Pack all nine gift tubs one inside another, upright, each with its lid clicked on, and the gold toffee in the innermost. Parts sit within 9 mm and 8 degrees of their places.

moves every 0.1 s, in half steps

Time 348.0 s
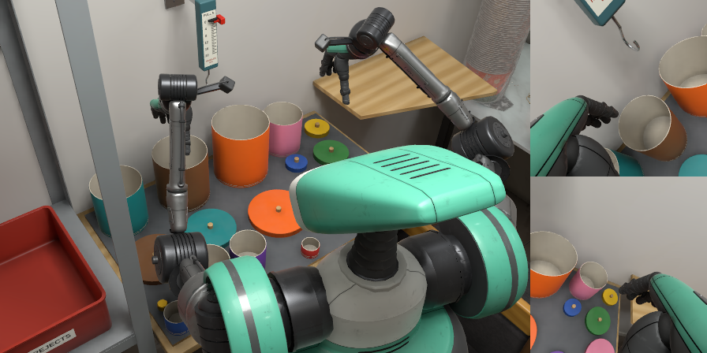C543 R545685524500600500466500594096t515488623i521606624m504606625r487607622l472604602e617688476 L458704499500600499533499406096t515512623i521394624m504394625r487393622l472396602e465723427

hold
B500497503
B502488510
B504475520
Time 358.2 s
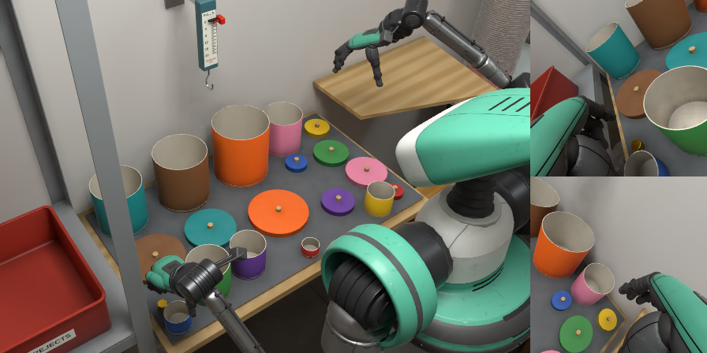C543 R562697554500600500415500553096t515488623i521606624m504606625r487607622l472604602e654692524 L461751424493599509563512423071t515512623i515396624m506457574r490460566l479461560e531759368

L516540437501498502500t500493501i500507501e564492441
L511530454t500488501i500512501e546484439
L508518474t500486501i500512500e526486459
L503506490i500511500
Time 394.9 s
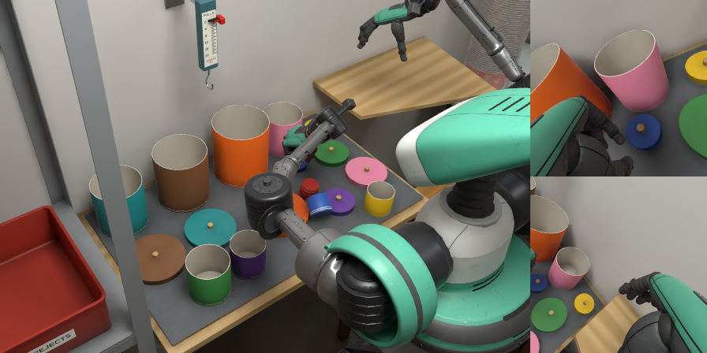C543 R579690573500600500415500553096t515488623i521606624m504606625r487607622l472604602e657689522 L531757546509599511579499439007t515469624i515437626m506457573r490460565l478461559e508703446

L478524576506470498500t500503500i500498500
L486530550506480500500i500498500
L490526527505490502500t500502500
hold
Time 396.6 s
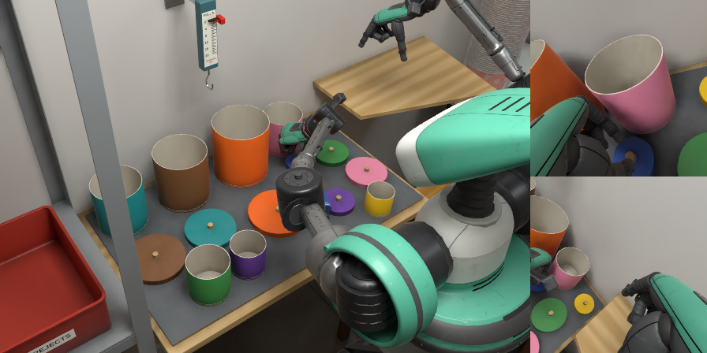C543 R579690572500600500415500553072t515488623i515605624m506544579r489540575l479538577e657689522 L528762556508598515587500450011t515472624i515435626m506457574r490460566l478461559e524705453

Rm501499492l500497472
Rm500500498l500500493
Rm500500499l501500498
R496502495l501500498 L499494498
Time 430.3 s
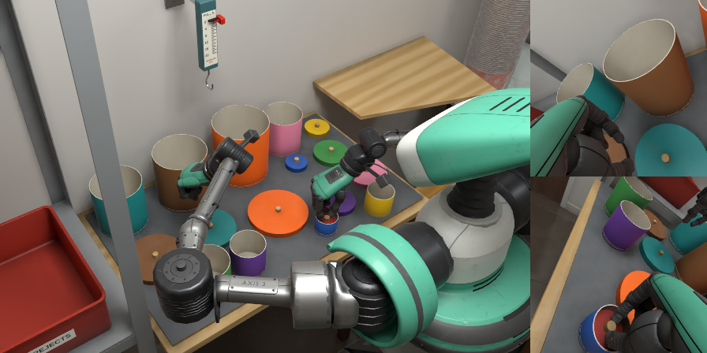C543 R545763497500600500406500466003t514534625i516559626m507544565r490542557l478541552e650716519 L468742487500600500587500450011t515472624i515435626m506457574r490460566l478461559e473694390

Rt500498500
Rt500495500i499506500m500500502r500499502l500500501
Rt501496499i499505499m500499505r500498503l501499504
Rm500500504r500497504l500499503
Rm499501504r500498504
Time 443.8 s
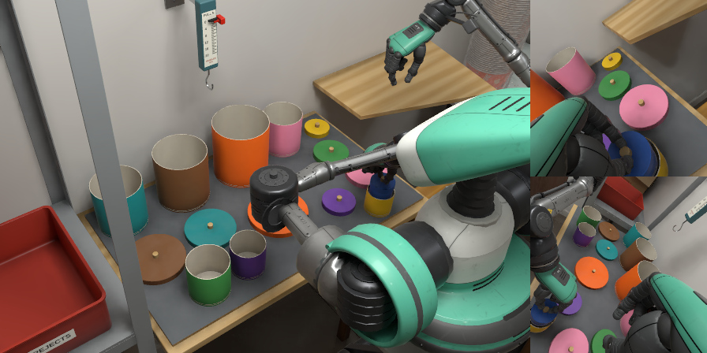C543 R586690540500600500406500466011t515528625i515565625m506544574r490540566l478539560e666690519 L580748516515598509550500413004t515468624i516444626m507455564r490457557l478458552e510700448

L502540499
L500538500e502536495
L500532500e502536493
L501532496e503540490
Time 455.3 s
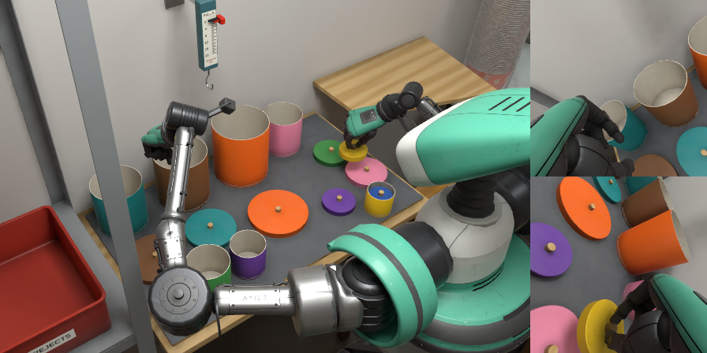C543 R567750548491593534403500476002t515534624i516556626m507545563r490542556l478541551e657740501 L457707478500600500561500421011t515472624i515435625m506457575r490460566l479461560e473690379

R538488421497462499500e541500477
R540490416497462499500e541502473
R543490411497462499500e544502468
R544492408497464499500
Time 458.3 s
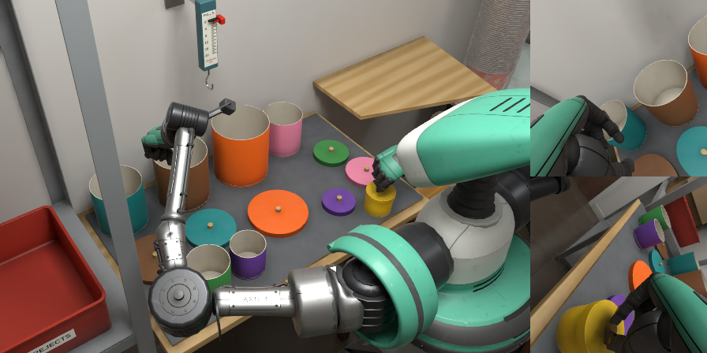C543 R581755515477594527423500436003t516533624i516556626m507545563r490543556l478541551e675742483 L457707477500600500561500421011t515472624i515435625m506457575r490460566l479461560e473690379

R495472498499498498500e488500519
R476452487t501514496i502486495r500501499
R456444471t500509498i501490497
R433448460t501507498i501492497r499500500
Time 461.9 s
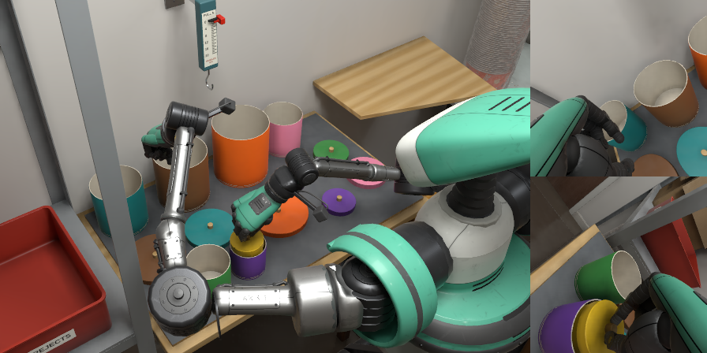C543 R496748464478594526423500436002t515533624i516556626m507545563r490543556l478541551e595732499 L456707478500600500561500421011t515472624i515435625m506457575r490460566l479461560e473690379

R501530496
R499526496
R499522498
R499516498t502512496i501488495
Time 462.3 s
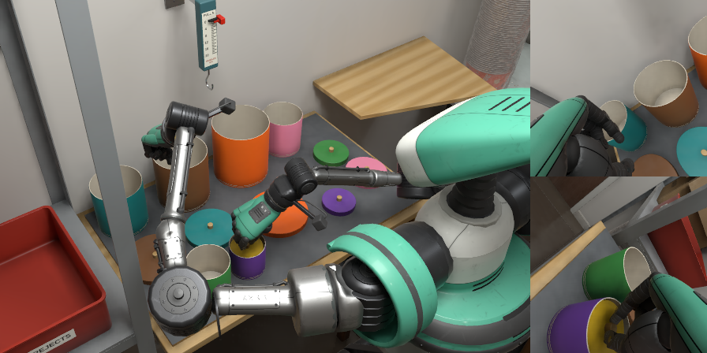C543 R496754463478594526423500436002t516533625i517556626m507545563r490543556l478541551e597734498 L457707478500600500561500421011t515472624i515435625m506457575r490460566l479461560e473690379

R502508499t500504499i500496499
R502504499t500499500i500501500
Ri500502500
Rt500499500i500503500
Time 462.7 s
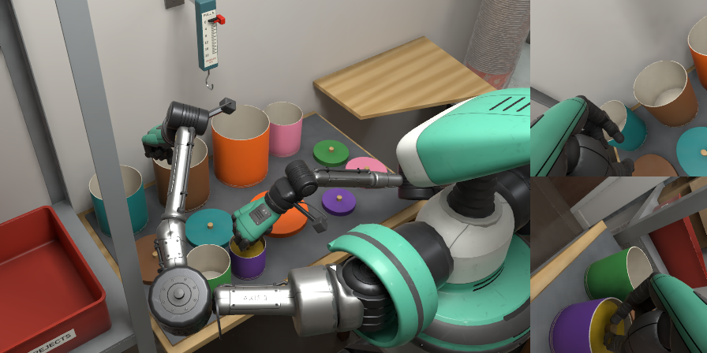C543 R496754463478594526423500436005t515531625i517557626m507545563r490543556l478541551e597735498 L457707478500600500561500421011t515472624i515435625m506457575r490460566l479461560e473690379

Rt500498500i500503500
Rt500495499i499509500m500500502r500499501l500499501 L500500500
Rt500494499i499511500r500499502
Rt500494499i498511500m500499507r500498506l500499504
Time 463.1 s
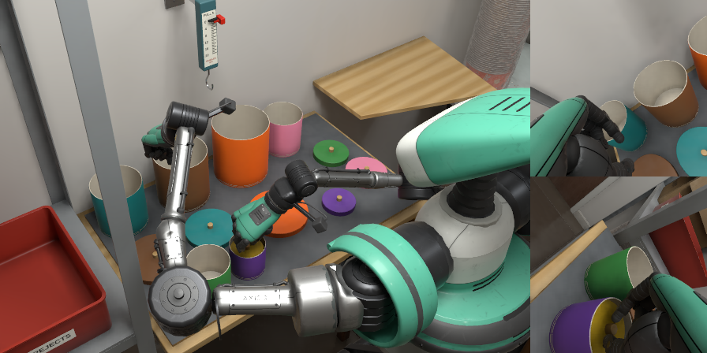C543 R496754463478594526423500436011t515527624i516562625m507545564r490542557l478541551e597735498 L457707478500600500561500421011t515472624i515435625m506457575r490460566l479461560e473690379

Rt500498500i498508500m500499504r500499504l501499504
R500500500t500502500i498506500m500499507r500497504l501499506
R500492500t500502500i500503500m499500506r500499505l501499505
R500484500t500507499i501494499m499500504r500500504l501500503
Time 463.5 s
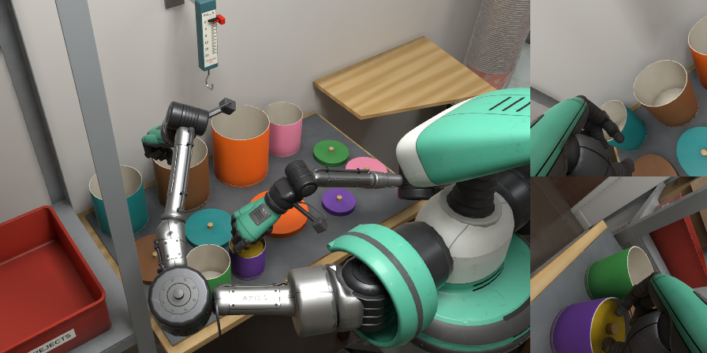C543 R496754463478594526423500436016t515526624i514570625m507543572r490539563l478539558e597734498 L457707478500600500561500421011t515472624i515435625m506457575r490460566l479461560e473690379

R498474501t501511498i502487498m500500498r500502499l501501499
R500470500t501513497i502484497r500500497l501500497
R500478500t500497501i500502501m500500502r500500502l500499501
Rt499496501i499504501
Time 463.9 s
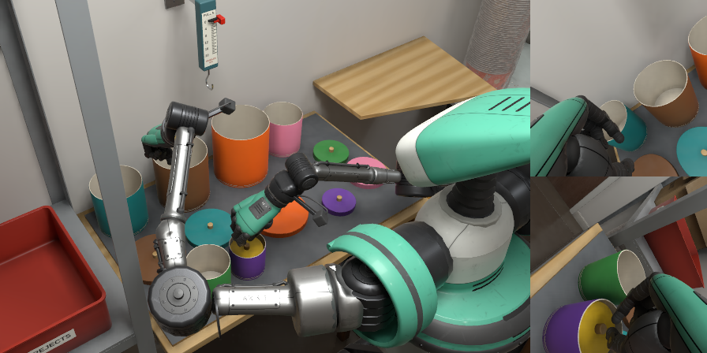C543 R496749463478594526423500436000t516537622i517558623m506543571r490540563l479539557e596733499 L457707478500600500561500421011t515472624i515435625m506457575r490460566l479461560e473690379

Rt499492502i498508502m500500502r500500502l500500502
Rm500500501r500500501l500500501
R500498500 L503500501
R502484499 L512498504
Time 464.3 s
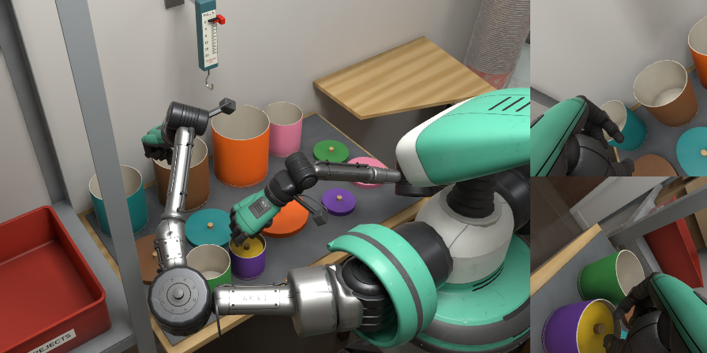C543 R496749463478594526423500436010t515529624i515565625m506543574r490540566l479539559e596732499 L457707478500600500561500421011t515472624i515435625m506457575r490460566l479461560e473690379

R505468507 L527500510
R518462534497500499500 L547512519
R534468566497500497500 L562526527500502500500e498504520
R547472590494500496500 L580540533e499506526
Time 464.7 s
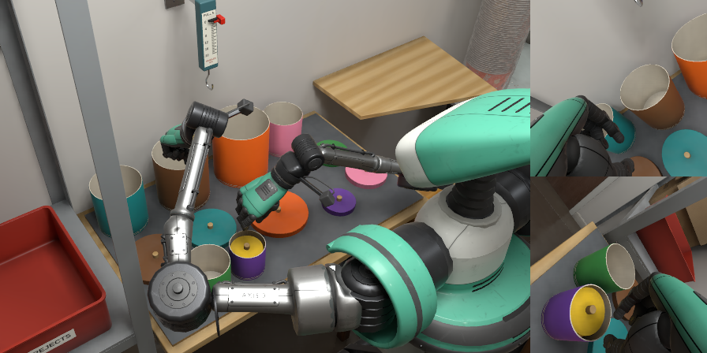C543 R501742472479595525423500436011t515529624i515565625m506543574r490540566l479539559e598730502 L467711482500600500561500420011t515472624i515435625m506457575r490460566l479461560e473690381

R552476600494500494500 L590546538500504500500e499510534
R555480601494500494500 L594552539500504500500e501514544
R559482600494500494500 L592554538500504500500e503516550
R560484598493500492500 L591554536500504500500
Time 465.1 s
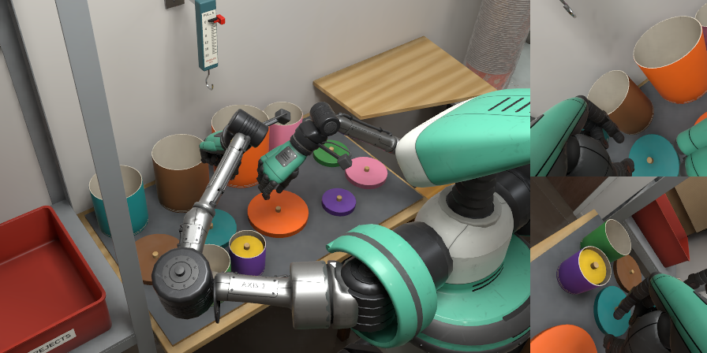C543 R513738493482596520423499436011t515529624i515565625m506543574r490540566l479539559e610729510 L486722490500600500559500419011t515472624i515435625m506457575r490460566l479461560e473693390

R562482597491500493500 L592552538500504500500
R566482596490500491500 L592552538500506500500
R571482594490500491500 L594554537
R574482588492500490500 L594554537499504498500e519520565
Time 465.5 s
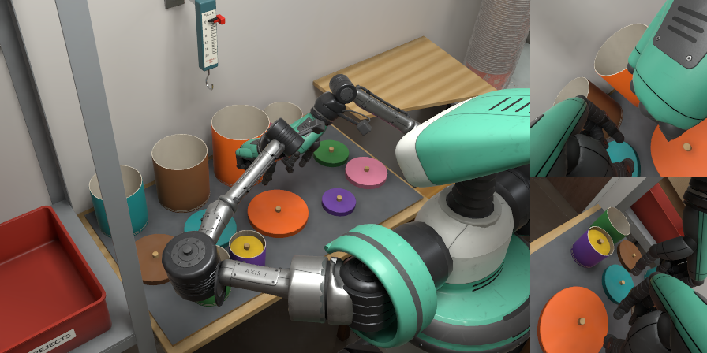C543 R527734512488598514424499436011t515529624i515565625m506543574r490540566l479539559e621726516 L505733498500600500556500417011t515472624i515435625m506457575r490460566l479461560e476698402

R577484585492500490500 L592552538499504498500
R580482582491500493500 L592552538500506500500
R584484581491500493500 L591554536
R587484577491500493500 L591552536502504499500
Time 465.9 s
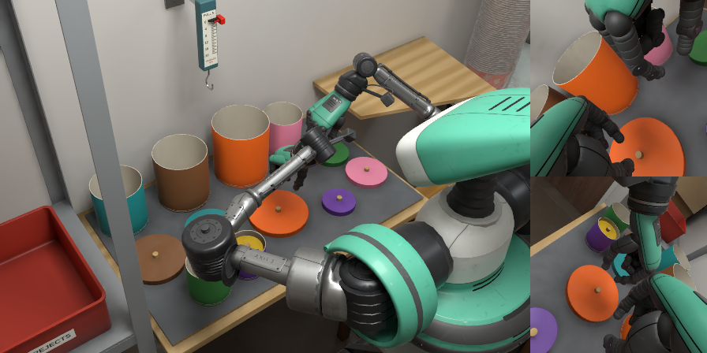C543 R544731529493599508424499435011t515529624i515565625m506543574r490540566l479539559e632722519 L524744506500600499553500416011t515472624i515435625m506457575r490460566l479461560e482703417

R587482573492500490500 L592552538502504499500e545524567
R590482570493500492500 L592554538500504500500e549522567
R592482567493500492500 L589552536501504502500e554524564
R590486562494500494500 L586550533500504500500e558526556
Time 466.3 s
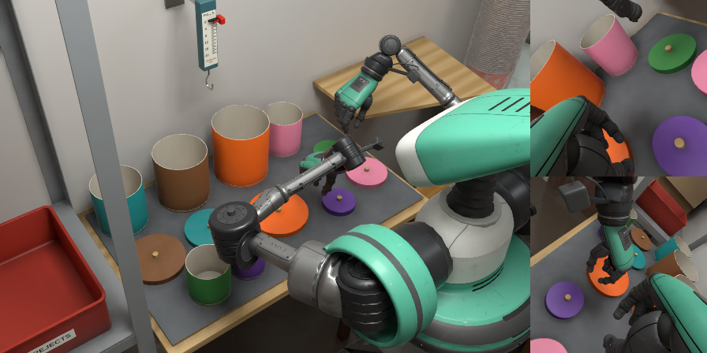C543 R564727543497600502424499436011t515529624i515565625m506543574r490540566l479539559e641718520 L543756514500600499551500414011t515472624i515435625m506457575r490460566l479461560e492709431

R581484556496500495500e547462507 L579544531e557522548
R565488545e541464507 L562534525502502499500
R547490530499500496500 L544524516
R524494515 L522512509
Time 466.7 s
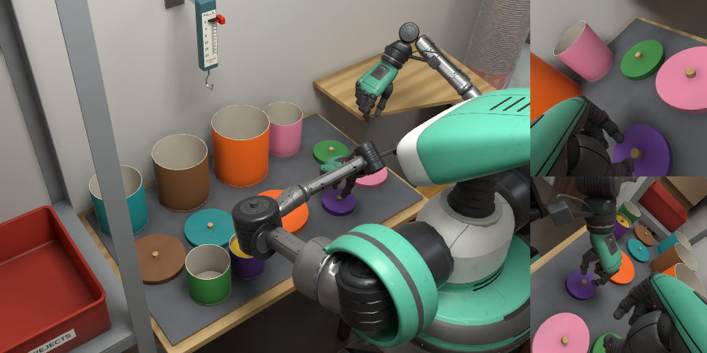C543 R576725551499600500424500435011t515529624i515565625m506543574r490540566l479539559e649712521 L555762518500600499550500413011t515472624i515435625m506457575r490460566l479461560e503713439

hold
hold
hold
hold
hold
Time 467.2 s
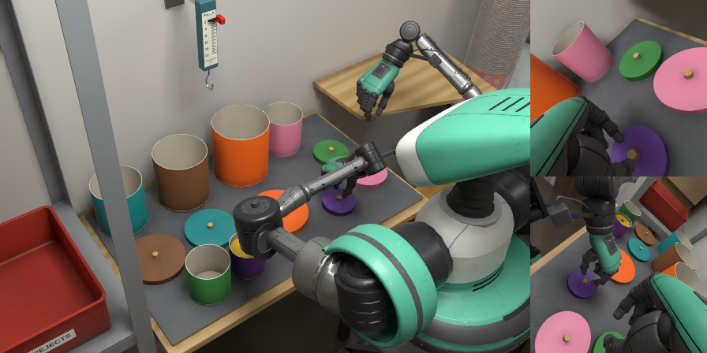C543 R576725551500600500424500436011t515529624i515565625m506543574r490540566l479539559e649712521 L555762519500600500550500413011t515472624i515435625m506457575r490460566l479461560e503713440

L502510499
L501520497
L499524498
L499522498
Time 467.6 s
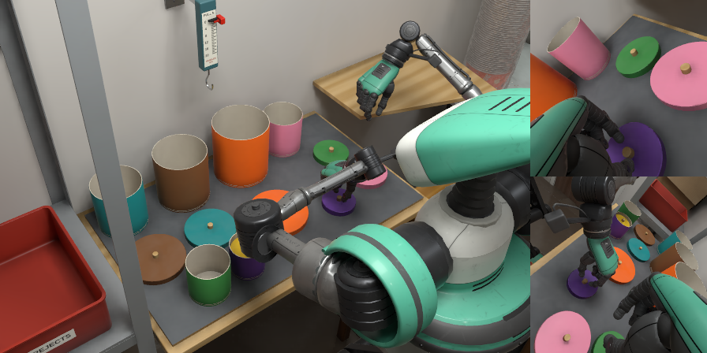C543 R576725551500600500424500435011t515529624i515565625m506543574r490540566l479539559e649712521 L555766518500600500550500413011t515472624i515435625m506457575r490460566l479461560e504714439

L500518500
L500514500
hold
hold
Lt500497500i500502500
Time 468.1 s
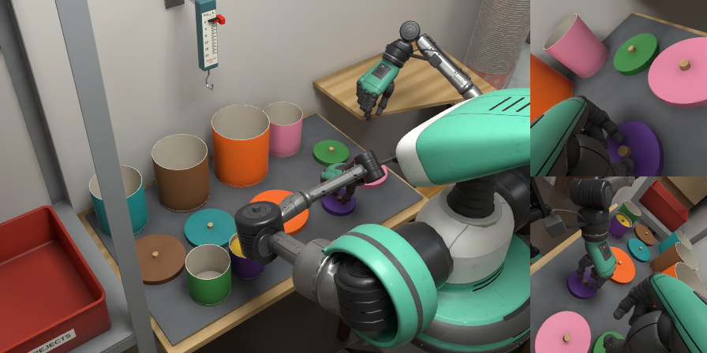C543 R576725551500600500424500435011t515529624i515565625m506543574r490540566l479539559e649712521 L555768519500600500550500413011t515472624i515435625m506457575r490460566l479461560e504716439

Lt500495500i500504500
hold
R500500500 Lt500495500i500505500
Lt500495500i500506500
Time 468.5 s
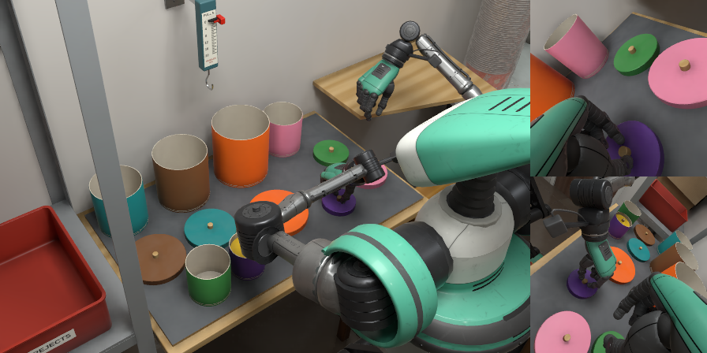C543 R576725551500600500424500435011t515529624i515565625m506543574r490540566l479539559e649712521 L555768519500600501550501413006t515468625i515437626m506457574r490460566l479461560e504716439

Lt500501500i501506500
Li501508499
Lt500501499i501510499
Li501509499
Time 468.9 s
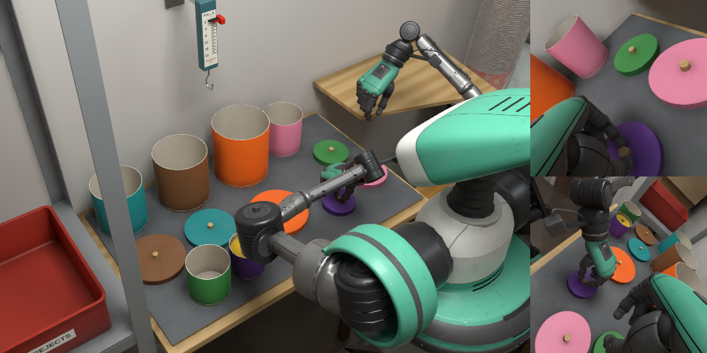C543 R576725551500600500424500435011t515529624i515565625m506543574r490540566l479539559e649712521 L555768519500600501550501413005t515469625i516442626m506457574r490460566l479461560e504716439

Lt501497500i501504499
Lt501491498i502508496m500500499r500500499l500500499
Lt501485496i502513494m500500497r500500497l500500497
L501502497t502483494i503517493
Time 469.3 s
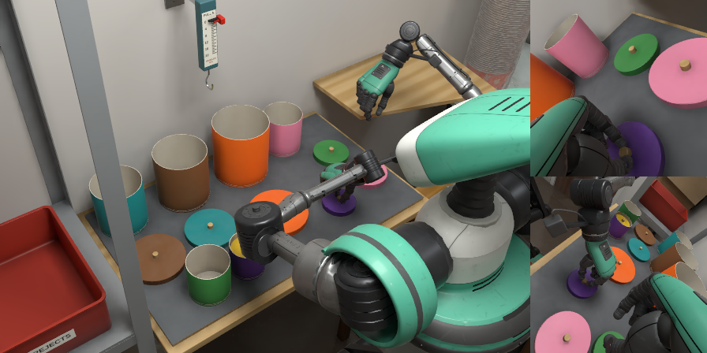C543 R576725551500600500424500435011t515529624i515565625m506543574r490540566l479539559e649712521 L555768519500600501550501413002t515467624i516444626m506457573r490460565l479461558e504716439

L499490496i503516494m500500497r500500497
L492476490500498500500t502485495m500500497r500500497l501499498
L475464477500494500500m500500497l501499498e474482486
L456458460500490500500m500500497r500500497l501499498e459478474
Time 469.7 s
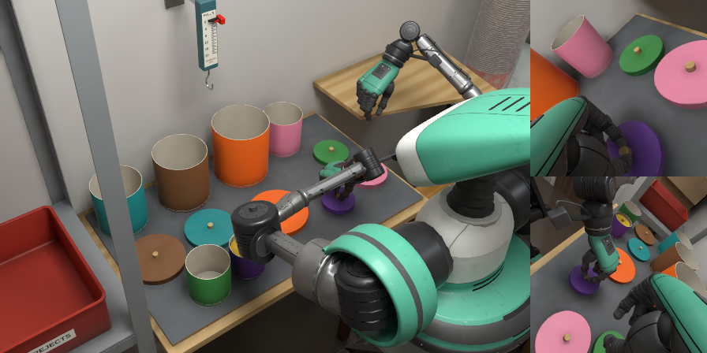C543 R577725552500600500424500436011t515529624i515565625m506543574r490540566l479539559e649712521 L553764516500600500552500414001t515466624i518444626m506456569r490460561l479460555e501714438

L440458445500484500500m500500497r500499497l500500498e449482459
L429460436498480501500e445486447
L425460433497476499500m500500497r500499498l500500498e448486444
L425462431497474499500e451486441
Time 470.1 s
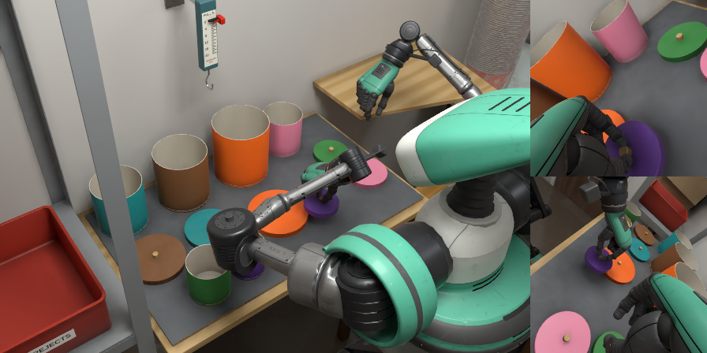C543 R576725551500600500424500436011t515529624i515565625m506543574r490540566l479539559e649712521 L539756504500600501563500422001t515466624i518444626m506456566r490459558l479460553e490711428

L425462431498472501500m500500497r500499498l500499498e455486439
L423462432498470501500e458484436
L423462432498470501500e462482435
L423462432498470501500t503486496m500499499r499499499l500499499e465480432
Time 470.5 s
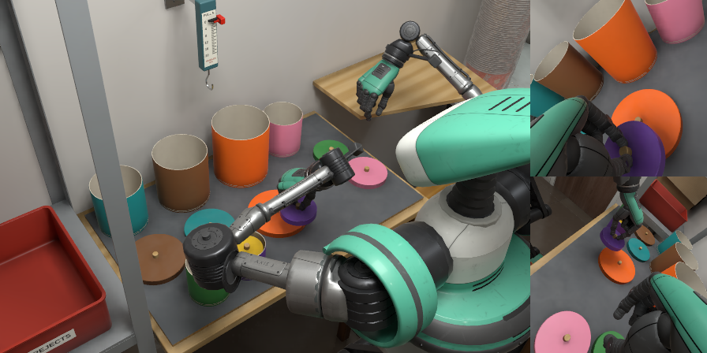C543 R576725552500600500424500436011t515529624i515565625m506543574r490540566l479539559e649712521 L524748490500600501577500436001t515466624i518444626m506456563r490459556l478459551e481707414

L425462431498472501500
L425462431498472501500
L423464432498472501500
L423470432498474501500
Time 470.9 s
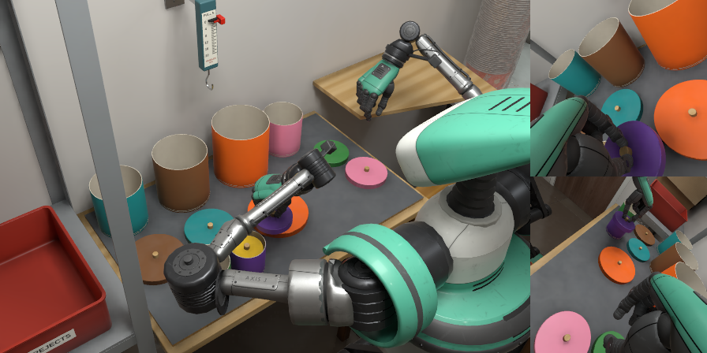C543 R576725551500600500424500436011t515529624i515565625m506543574r490540566l479539559e649712521 L508740476500600501588500453002t516467624i518444626m506455563r490458556l478458551e476704399

L430490436498480501500
L440514445498484501500e493488422
L462530465498488501500
R500500500 L481534483500492500500
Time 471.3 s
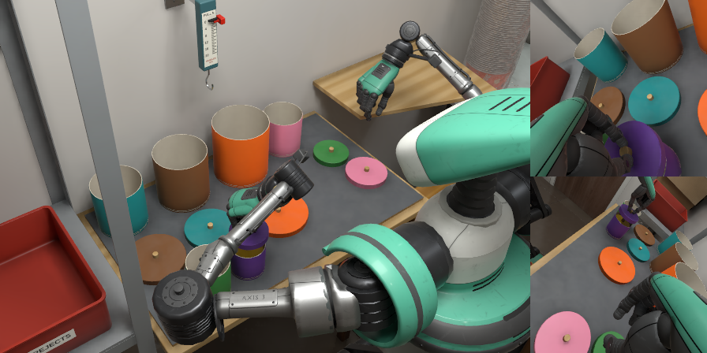C543 R576725551500600500424500435011t515529624i515565625m506543574r490540566l479539559e649712521 L496742465500600500593500464002t516467624i518444626m506455563r490458556l478458551e474702383

L496524495
hold
hold
L500500500
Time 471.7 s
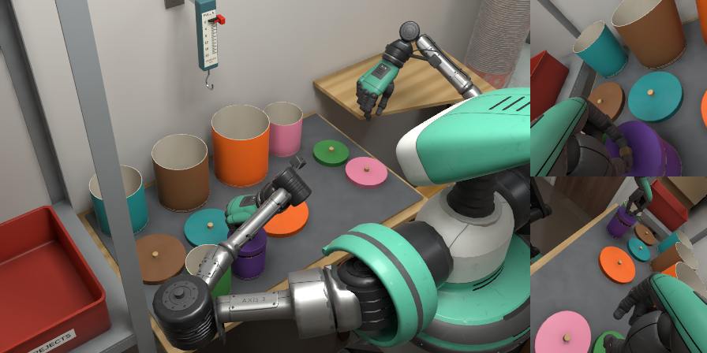C543 R576725551500600500424500436011t515529624i515565625m506543574r490540566l479539559e649712521 L495745464500600500594500466002t516467624i518444626m506455563r490458556l478458551e474703382

hold
L500508500t503485495r500499500
L502514499
L502516499
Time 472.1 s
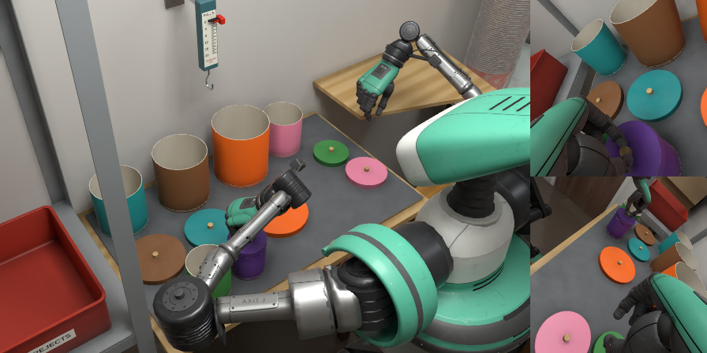C543 R576725551500600500424500435011t515529624i515565625m506543574r490540566l479539559e649712521 L495747464500600500594500466002t516467624i518444626m506455563r490457556l478458551e475703382

L500516500
L499518498
L499518498
L500518500
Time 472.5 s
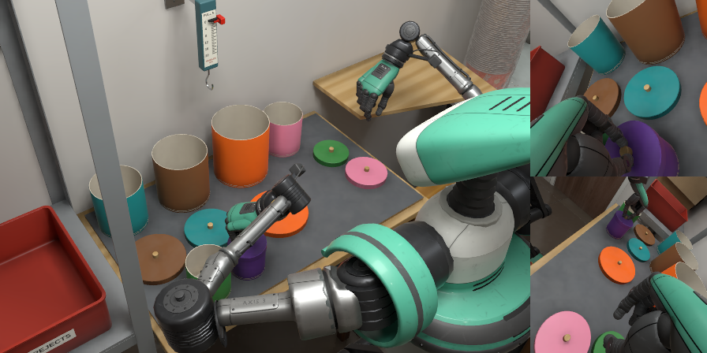C543 R576725551500600500424500435011t515529624i515565625m506543574r490540566l479539559e649712521 L495751464500600500594500466002t516467624i518444626m506455563r490457556l478458551e475705382

L500518500
L502520499
L501524497
L499524498t500484495
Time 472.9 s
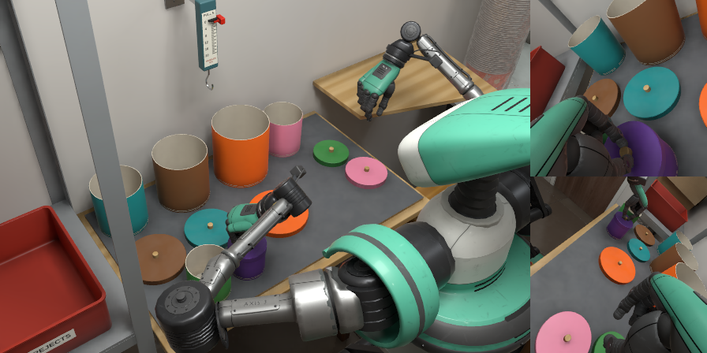C543 R577725551500600501424500435011t515529624i515565625m506543574r490540566l479539559e649712521 L495751464499600502594502466002t516467624i518445626m506455563r490457556l478458551e475705381

hold
hold
L499514498
L499504498
L500492500
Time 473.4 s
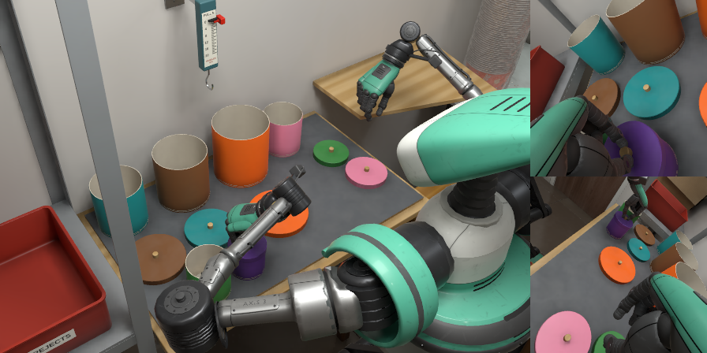C543 R576725551500600500424500436011t515529624i515565625m506543574r490540566l479539559e649712521 L495751464500600501594501466002t516467624i518445626m506455563r490457556l478458551e475705381

L500474500
L500448500
L501426497e494470508
L499408498t504485496i501516494e493462511
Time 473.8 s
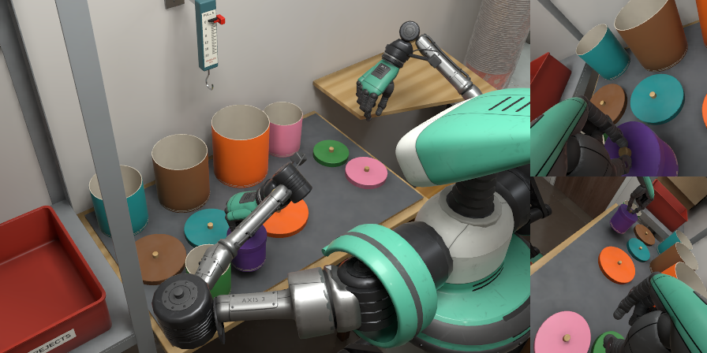C543 R576725551500600500424500436011t515529624i515565625m506543574r490540566l479539559e649712521 L495740464500600500594500466002t513467624i518444626m506455563r490457556l478458551e474702382

L498400501e495460515
L498396501e496442514
L497398497e498424507
L494398496e499422496
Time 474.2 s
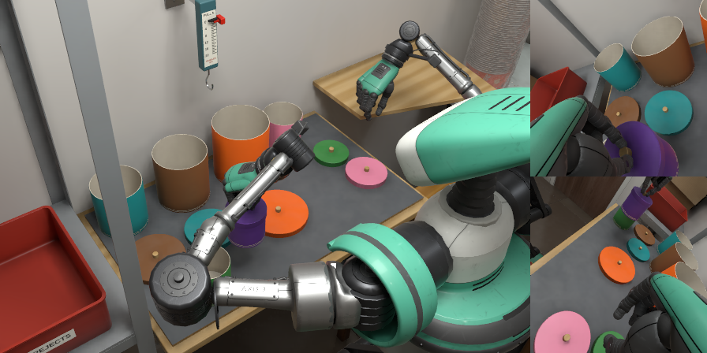C543 R576725552500600500424500435011t515529624i515565625m506543574r490540566l479539559e649712521 L495719463500600500594500466002t515467625i516444626m506455563r490457556l478458551e473690384

L492402494e504422494
Re502496499 L488414489e507432485
L484436484e510446473
L473484478e508476457
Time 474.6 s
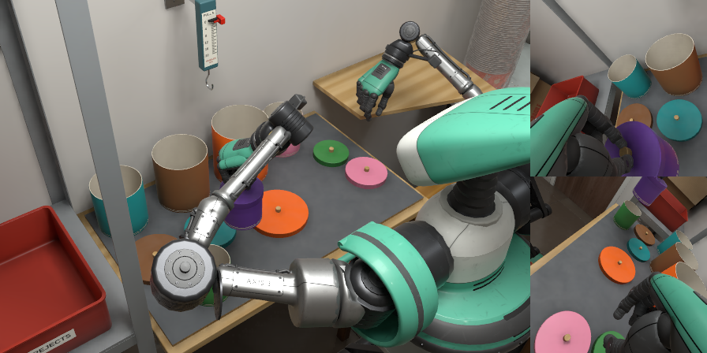C543 R576725551500600500424500435011t515529624i515565625m506543574r490540566l479539559e649712521 L492703461500600500594500465002t515467625i516444626m506455563r490457556l478458551e474677381

L461524469
L450552460
L445564454
L447564453
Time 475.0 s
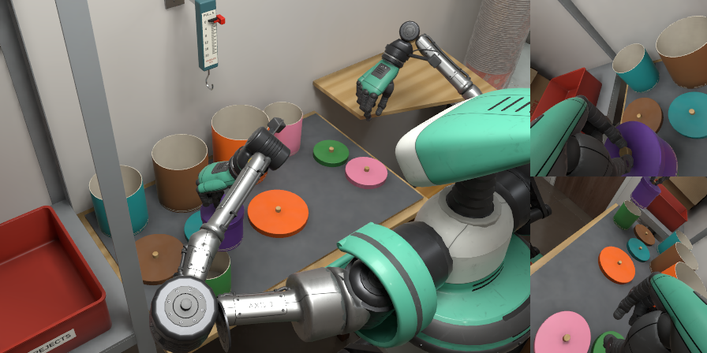C543 R576725551500600500424500435011t515529624i515565625m506543574r490540566l479539559e649712521 L482715453500600500594500466002t515467625i516444626m506455563r490457556l478458551e476681367

L455558457
L468544469
L478530480
L488514491
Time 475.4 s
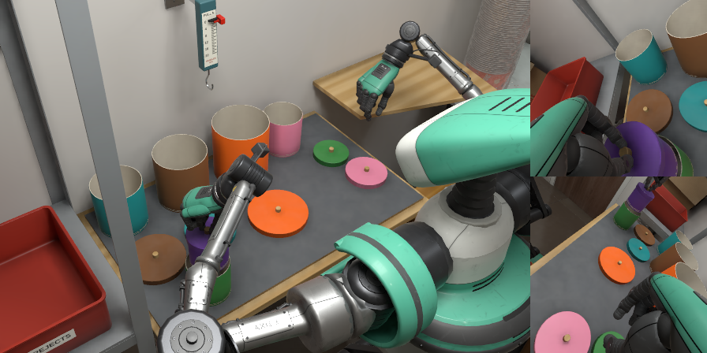C543 R576725551500600500424500436011t515529624i515565625m506543574r490540566l479539559e649712521 L475723447500600500594500465002t515467625i516444626m506455563r490457556l478458551e479686356

Lt501484495
hold
hold
hold
